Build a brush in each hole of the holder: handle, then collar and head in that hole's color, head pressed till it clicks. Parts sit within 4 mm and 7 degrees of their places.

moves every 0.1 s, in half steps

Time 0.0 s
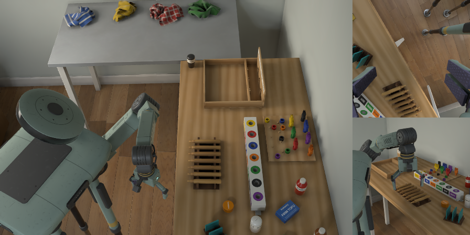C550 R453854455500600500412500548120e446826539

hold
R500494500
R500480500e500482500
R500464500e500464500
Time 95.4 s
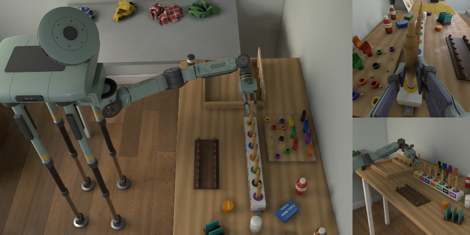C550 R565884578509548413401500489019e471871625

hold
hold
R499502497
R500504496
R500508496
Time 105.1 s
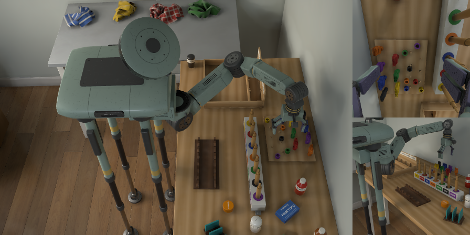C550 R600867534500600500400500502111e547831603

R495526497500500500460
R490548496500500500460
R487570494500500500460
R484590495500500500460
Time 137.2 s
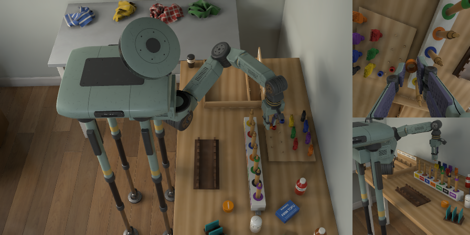C550 R580868543501600501404501472021e533829618

R435500422499532502500
R437500424499532502500
R445500433499528502500
R455504444499524502500
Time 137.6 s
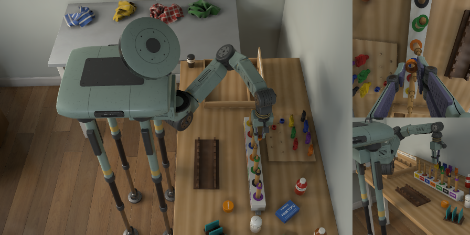C550 R567868528500600501400500494021e538827612

R472510466497514501500
R486514484497506501500
R496510495
R500504500500500500500
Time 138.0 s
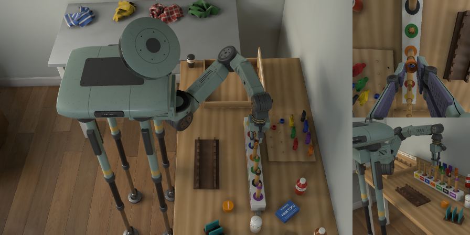C550 R564871525500600500400500499021e541828610

hold
hold
R502502501
R502504504
R501508503
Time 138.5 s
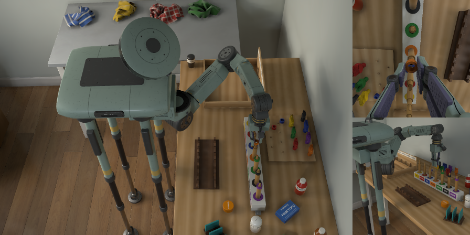C550 R564871525500600500400500499021e540828610

R501510503
R500510500
R500510500
R500510500
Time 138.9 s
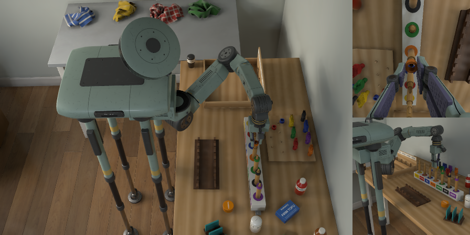C550 R564873525500600500400500499021e541829611

R500510500
R500510500
R500510500
R500510500
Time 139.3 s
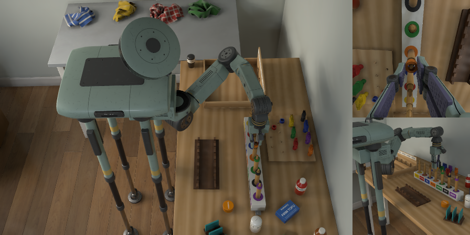C550 R564876525500600500400500499021e541830611

R500510500
R500510500
R500510500
R500510500
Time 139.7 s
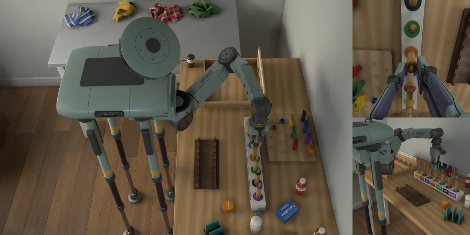C550 R564878525500600500400500499021e541831611

R500510500
R500508500
R500510500
R500508500
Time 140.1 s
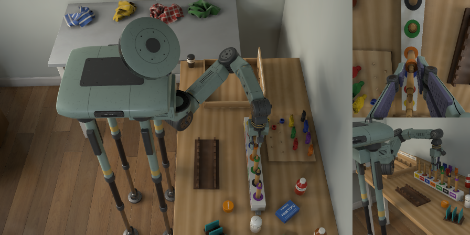C550 R564879525500600500400500499021e541832612

R500500500
hold
hold
R500500500
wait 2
R500500500500500500512
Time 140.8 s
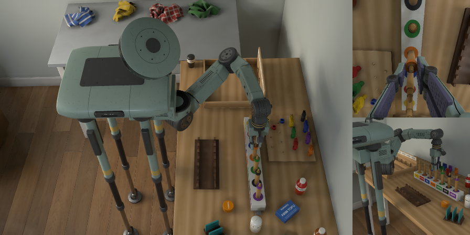C550 R564879525500600500400500499021e541832612

hold
hold
hold
hold
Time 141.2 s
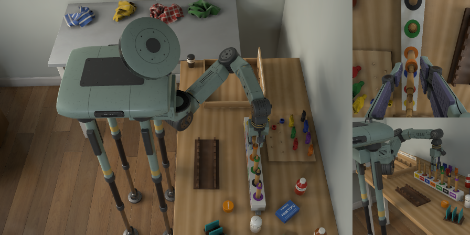C550 R564879525500600500400500499033e541832612

hold
R500496500
R500486500
R503472502
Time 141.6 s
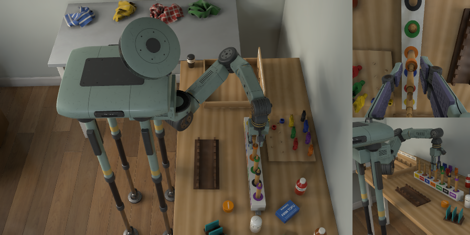C550 R564877525500600500400500499033e541831611

R508450510500498500500
R518444525500494500500
R538464554500488500500
R555490578500484500500
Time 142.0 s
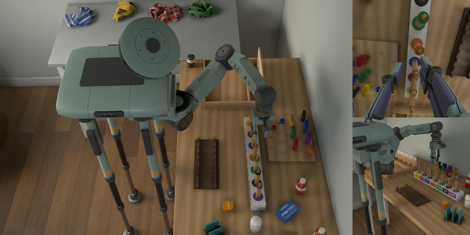C550 R570868533500600500400500493034e538829614

R564502591502482501500
R564506591502480501500
R563514588501480498500
R562526587501480498500
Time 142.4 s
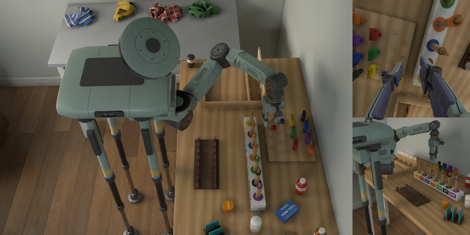C550 R584870553499600499402499478033e532833622

R557538582501482498500
R554550576501482498500
R552562572501482498500
R550570568501482498500
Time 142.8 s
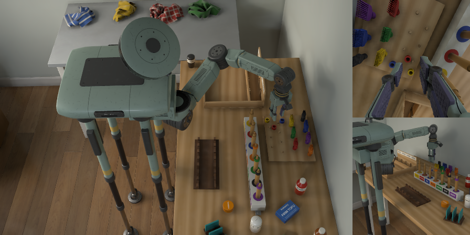C550 R596882570500600499406499465034e529840627

R544574562501484498500
R542572558503484499500
R539566552501486498500
R533558546501488498500
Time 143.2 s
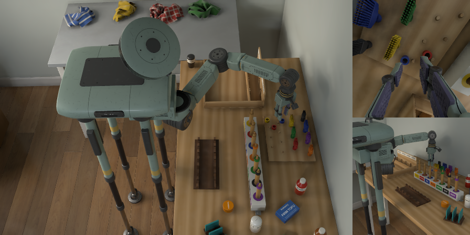C550 R604897582500600500411500455034e529848630

R522538530500492500500
R513522517
R506510506501498498500
hold
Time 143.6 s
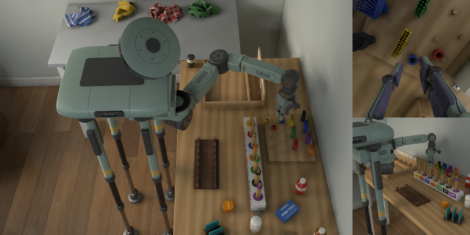C550 R607902585500600500412500452034e529851630

R500500500
hold
R500502500
R498510496
R496518495
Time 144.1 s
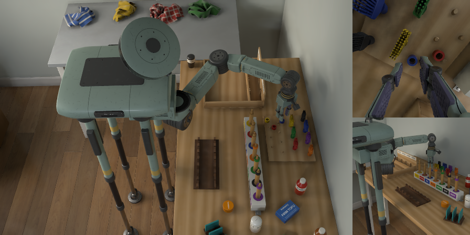C550 R607903585500600500412500452034e529851630

R497526498
R498530499
R500528500
R500520500500500500481
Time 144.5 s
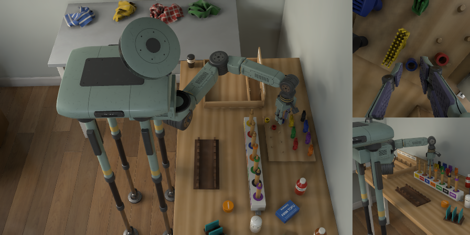C550 R606909585500600500412500452033e529854631

R500512500
hold
hold
hold
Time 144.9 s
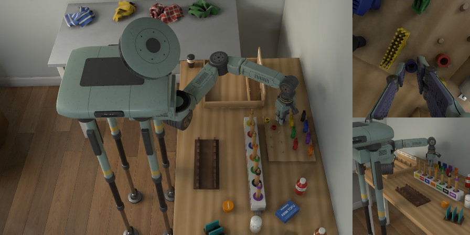C550 R606910585500600500412500452022e529854631

hold
hold
R500488500500502500490
R500474500
R500452500500506500500
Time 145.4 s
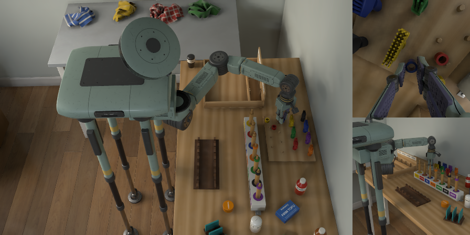C550 R606907585500600501412500452021e529853631

R498432499500508500500
R496410495500510500500
R492400490500512500500
R483402482499516502500
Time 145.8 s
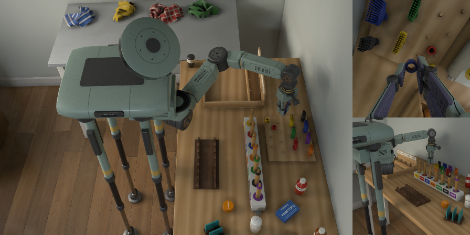C550 R605889584501600500409501459021e529844629

R471406471499518502500
R457422455500520500500
R444438442500522500500
R435460434502520501500
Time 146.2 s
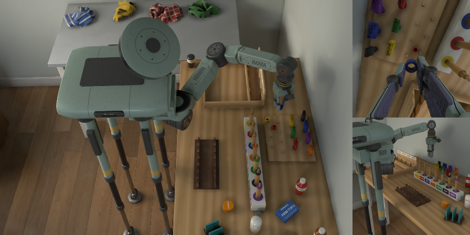C550 R597872575501600500404501473021e527836627

R429474428501520503500
R427490424499520502500
R426498422499520502500
R427502424499518502500
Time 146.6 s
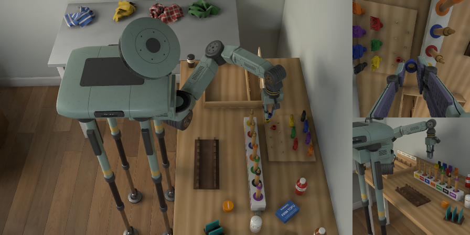C550 R581868559501600501401501488021e526832626

R428502426499518502500
R434502431499516502500
R444504442499514502500
R465510462
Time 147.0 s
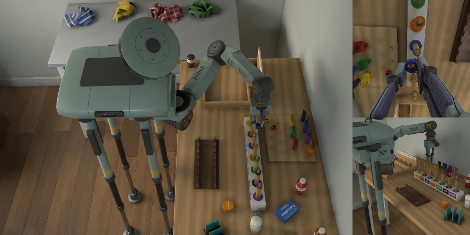C550 R567868544501600501400501501021e529830623

R483516482499504502500
R494512494
R499506497497500501500
hold
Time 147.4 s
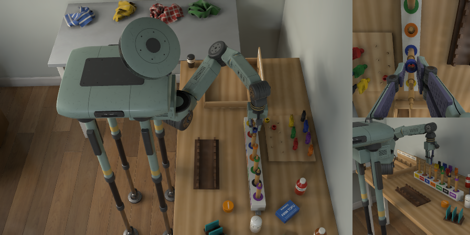C550 R565870542500600500400500502021e530830622

hold
hold
R501502503
R502506504
R502510504
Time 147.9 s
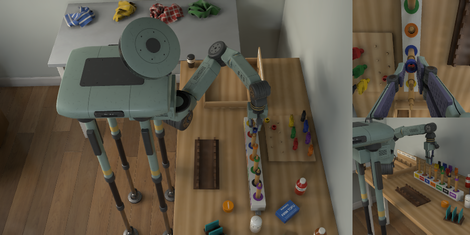C550 R565871542500600500400500502021e530831623

R502510501
R500510500
R498510499
R500510500
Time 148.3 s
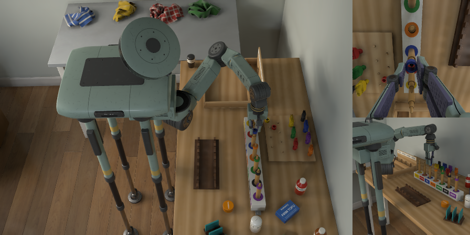C550 R565873542500600500400500502021e530832623

R500510500
R500510500
R500510500
R500510500
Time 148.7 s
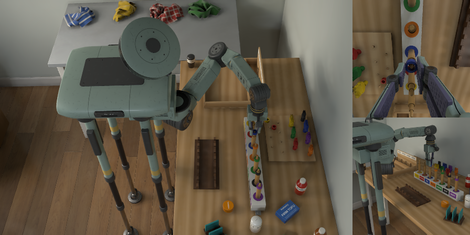C550 R565876542500600500400500502021e530833624

R500510500
R500510500
R500508500
R500508500
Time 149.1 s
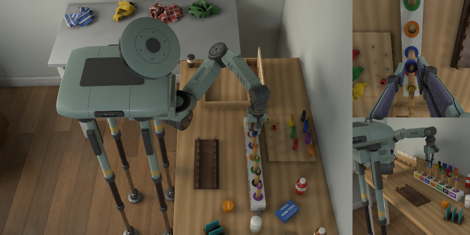C550 R565878542500600500400500502021e530834624

R500510500
R500510500
R500510500
R500500500
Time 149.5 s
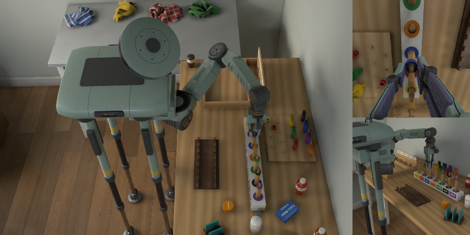C550 R565879542500600500400500502021e530835624

hold
hold
hold
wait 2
R500500500500500500511
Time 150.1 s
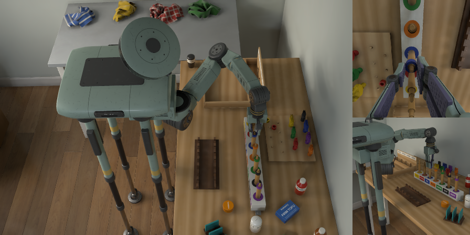C550 R565879542500600500400500502021e530835624

hold
hold
hold
hold
